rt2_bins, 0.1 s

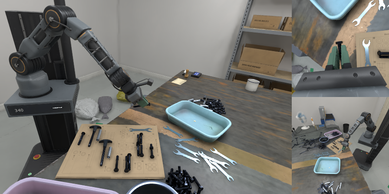R 286 549 118, -5 63 -77, 98 -10 -14, 9. Camera 998 359 540, -85 24 -46, 24 97 6

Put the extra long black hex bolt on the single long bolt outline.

0 136 119 128 127 129 114 255
